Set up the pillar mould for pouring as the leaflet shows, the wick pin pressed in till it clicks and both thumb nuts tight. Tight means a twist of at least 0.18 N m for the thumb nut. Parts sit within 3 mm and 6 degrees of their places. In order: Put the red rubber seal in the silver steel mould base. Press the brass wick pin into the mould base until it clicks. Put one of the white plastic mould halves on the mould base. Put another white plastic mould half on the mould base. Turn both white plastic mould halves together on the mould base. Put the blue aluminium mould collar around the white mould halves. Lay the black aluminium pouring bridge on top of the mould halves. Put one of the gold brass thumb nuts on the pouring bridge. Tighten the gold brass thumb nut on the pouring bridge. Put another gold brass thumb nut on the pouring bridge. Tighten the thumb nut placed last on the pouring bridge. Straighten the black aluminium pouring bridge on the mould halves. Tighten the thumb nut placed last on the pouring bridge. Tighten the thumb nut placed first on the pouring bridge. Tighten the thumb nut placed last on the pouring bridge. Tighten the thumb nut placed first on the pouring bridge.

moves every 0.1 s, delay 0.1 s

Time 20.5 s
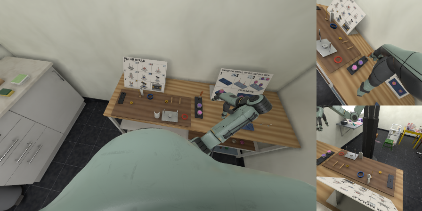C559 R604667349500600500481500598115t519487648i527625649m505626650r484626645e550648278

hold
R496502501500499500500t500503501i500496501m500496500r500496500
R490506503500498500500t500507501i500493501m500493500r500493500
R483511506500496500500t500510501i500491500m500490500r500490500
R477515508500495500500t500511500i500491500m500490500r500490500
R472518510500494500500t500509500i500491500m500490500r500490500
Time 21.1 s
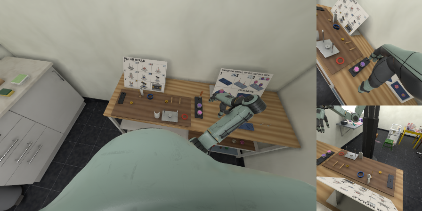C559 R599670351500600500477500597101t520496649i527615650m505617650r484617645e548650278

R470519510500494500500t500507501i500496501m500497500r500494500
R469519510500493500500t500501500i500500499m500499500r500499500
R469520510500493500500t500501500i500499500m500498500r500499500
R468521510500493500500t500508500i500496500m500496500
R467521511501493500500t500499500i500498500m500499500
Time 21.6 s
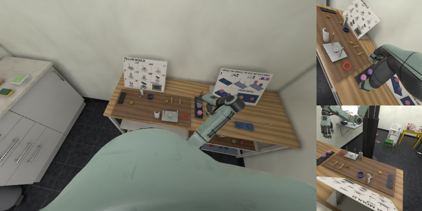C559 R582681356501600499465501594087t520504649i527610650m505610650r484610645e538654278

R468519510501494501500t500501500i500498500m500499500
R471517508500494501500t500497499i500501500
R477514507500495500500
R482511506500496500500
R489507503
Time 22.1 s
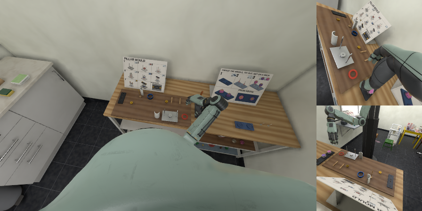C559 R567691361501600499455501589084t520505648i527608650m505608650r484609645e529658276

hold
R500500500
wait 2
Rt500499500i500501500
Rt500495501i501506501m500504501r500490499
Rt500489500i502510500m501509500r500466488
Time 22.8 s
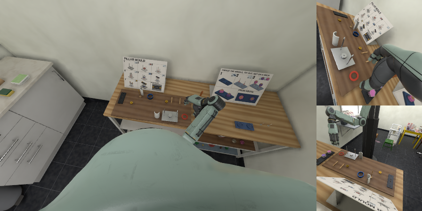C559 R565692362500600500454501589085t520504648i527608650m505608650r484609645e528658276

Rt500486499i503510500m502514500r502446462
Rt500488498i503510498m503513499r503453446
Rt500493499i502507499r503478451
Rr501495473
hold
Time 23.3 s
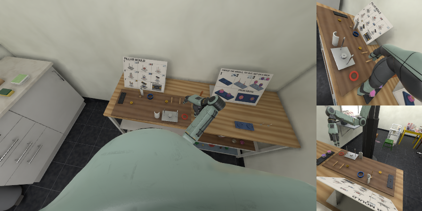C559 R565692362500600500454500589115t519487647i531624649m508624650r487548590e528658276

Rm500501500r500500497
Rt500501500i500498500m500499500
R499504500t500504501i500493501m500495500
R499510501t500507501i500491501m500492500
R498518501t500509501i500490500m500490500
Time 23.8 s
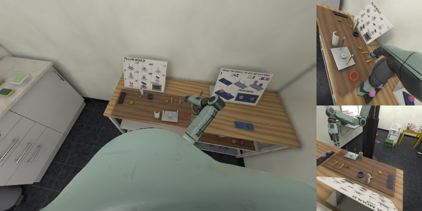C559 R565693362500600500454500589115t520488648i531622650m508624650r487548580e528658276

R497527502t500510500i500490500m500490500
R497532502t500510500i500490500m500489500
R497533501t500510500i500495500m500489500
R498528500t500506500i500495500m500495500
R498520500t500505500m500497500
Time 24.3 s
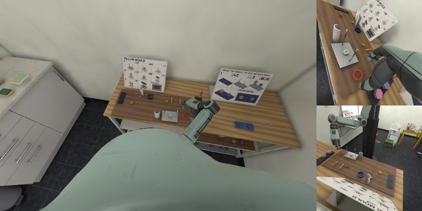C559 R564707363500600499454501589084t520504649i531606650m508607650r487548580e526659274

R498511501t500503500m500498500
Rt500510500i499495500m500494500r500500497
Rt500501500i500499500m500499500r499500500
Rm500501500r500500501
hold
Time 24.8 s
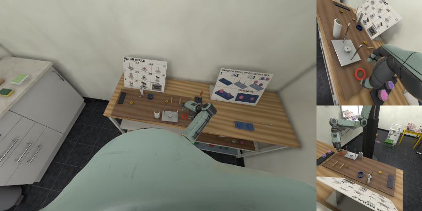C559 R563713363500600500454501589069t520513649i530601650m508601650r486548578e525660274

R500502500i500501500
R500506500
R499511500
R499515501
R499518501
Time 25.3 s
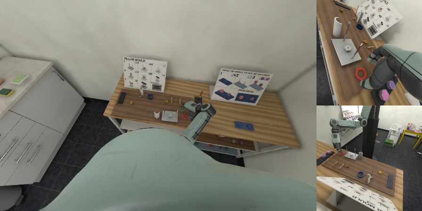C559 R563716363500600500454501589074t520509649i531603650m508603650r487548580e525660274

R500519501
R500519500
R500518500
R500515501
R499512501
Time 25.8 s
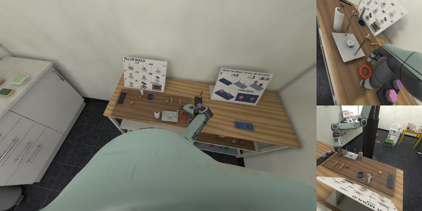C559 R563726363500600499454501589074t520509649i531603650m508603650r487548580e525660274

R499507500
R500502500
hold
R500500500
Rt500501500
Rt500504500i500496500m500496500
Rt500505500i500495500m500495500
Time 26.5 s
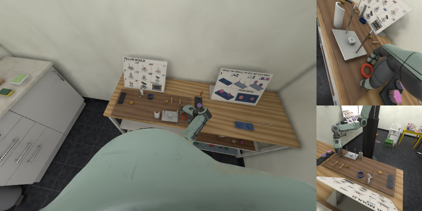C559 R562730364500600500454500589074t520510649i531603650m508603650r487548580e525659275

Rt500505500i500495500m500495500
Rt500505500i500495500m500495500
Ri500495500m500495500
Rt500504500i500495500m500495500
Rt500504500i500495500m500495500
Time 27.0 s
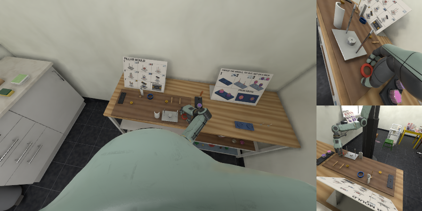C559 R562730364500600500454500589058t520517649i531594650m508594650r487548580e525659275

Rt500504500i500495500m500495500
Rt500504500i500495500m500495500
Rt500504500i500495500m500495500
Rt499500500i500499500m500500501
Rt500505499i500498499m500499499r500500499
Rt500507499m500498499r500500497
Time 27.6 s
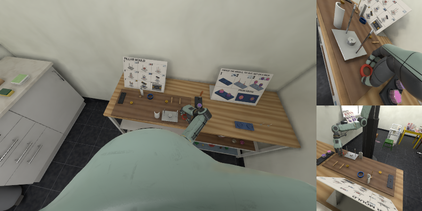C559 R562730364500600500454500589049t520520649i531588650m508588650r487548580e525659275

Rt501508499i500496500m500496499r500500496
Rr500500496
hold
Rr500501498
Ri499497499r500501498
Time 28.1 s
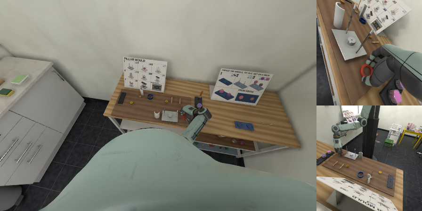C559 R563729364500600500454500589047t520522648i531587650m508588650r487549575e525659275

hold
R500498500
R500495500
R500493500
R500493500t500504500i500497500m500497500
R500493500t499504500i500496500m500497500r500500499
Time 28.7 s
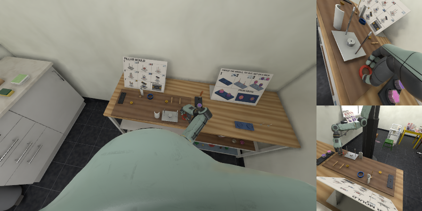C559 R563727364501600500454500589038t521528648i530584649m508585649r487549573e525660274

R499493500t499498501i500501501m500500501r500499507
R499495500t499500501i500498501m500498501r500499507
R500498500t500503500i500496500m500496500
Rt500505500i500494500m500494500
Rt500505500i500494500m500494500
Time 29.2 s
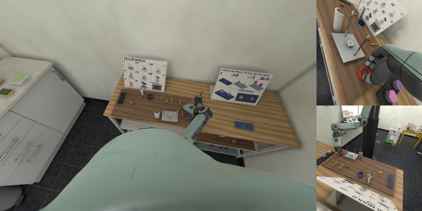C559 R562725364501600500454501589030t520531649i530580650m508580650r487548580e525660274

Rt500504500i500495500m500495500
Rt500504500i500494500m500494500
Rt500504500i500494500m500495500
Rt500504500i500494500m500495500
Rt499504500i500494500m500494500
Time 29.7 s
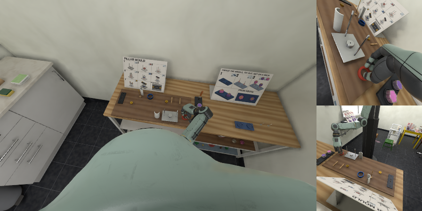C559 R562725364500600500454501589015t520537649i530571650m508572650r487548580e525660274

Rt499504500i500494500m500494500
Rt500505500i500493500m500494500
Rt500505500i500495499m500495499
Rt500498500i500508499m500507499
Rt500493500i500513501m500512500
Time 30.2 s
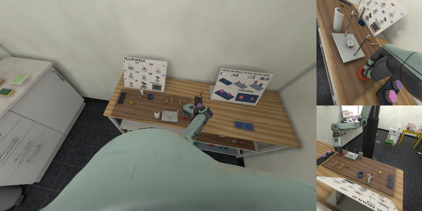C559 R562725364500600500454500589000t520544649i530562650m508563650r487548580e525660274

Rt500490500i500515501m500515501
Rt500489500i500513500m500512501
Rt500489500i500512499m500511500
Rt500489500i500512499m500511499
Rt500489500i500511500m500511500
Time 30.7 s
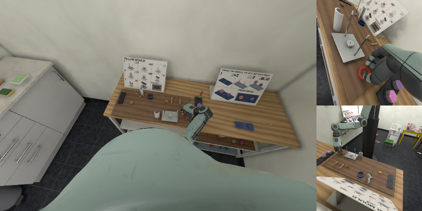C559 R562725364500600500454500589036t519529649i531584650m508584650r487548580e525660274

Rt500489500i500510500m500511500
Rt500488500i500510500m500511500
Ri500508500
hold
hold
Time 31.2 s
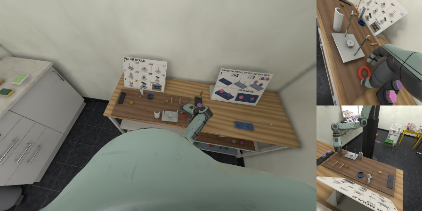C559 R562725364500600500454500589068t519513649i531600650m508600650r487548580e525660274

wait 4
R500501500
R501502500
R501504500
R500506499
R500507499
R501507499
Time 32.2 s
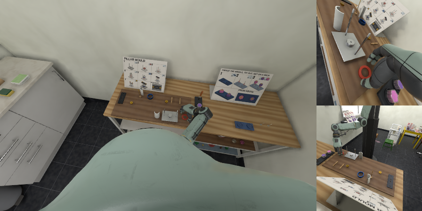C559 R563727364500600500454501589070t519512649i531601650m508600650r487548580e525660274

R501507500
R500506500
R500505499
R500503499
R500503499
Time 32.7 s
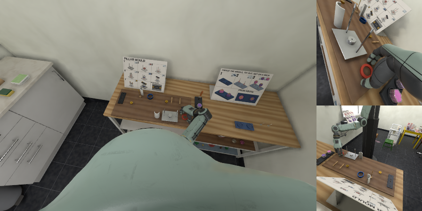C559 R563730363500600500454500589070t519512649i531601650m508600650r487548580e525659275

hold
hold
R500502500501500500500t500506500i500497500m500497500
R500501499501500501500t500507500i500495500m500495500
Ri500495500m500495500
Ri500495500m500495500
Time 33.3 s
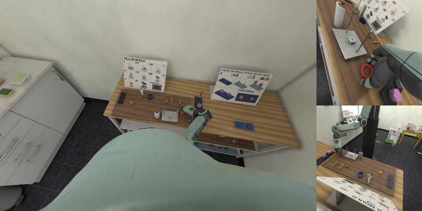C559 R563730363500600501454499589065t519514649i531598650m508598650r487548580e526659274

Ri500495500m500495500
Ri500495500m500495500
Rt500505500i500495500m500495500
Ri500495500m500495500
Rt500505500i500495500m500495500
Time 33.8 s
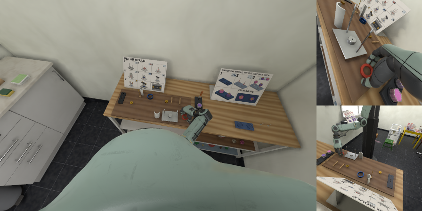C559 R563730363500600500453500589055t519516649i531590650m508590650r487548580e526659275

Rt500506500i500495500m500495500
Ri500495500m500495500
Rt500503500i500499500m500500499
Rt501507499i500498499m500499499r500500498
Rt501510499i500497499m500498499r500500496
hold
Rm500497500r500500496
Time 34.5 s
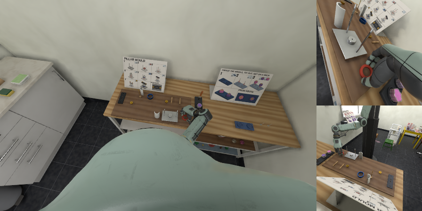C559 R563730363500600500453500589049t519517649i531585650m508585649r487549578e526659275

Rr500500497
Rr500500497
Rr500501497
hold
hold
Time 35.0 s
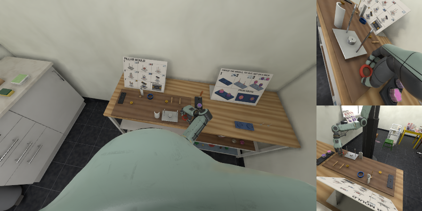C559 R563730363500600501453499589048t519518649i531585650m508585650r487549572e526659275

R499500500
R500499500
R500497501
R500495501501500500500
R500494500
R500494499
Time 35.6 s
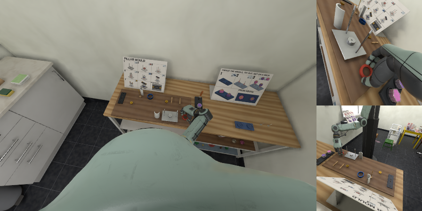C559 R563729363500600501453499589047t519519649i531585650m508585650r487550571e525660274

R500493500
R499493500
hold
R500499500
hold
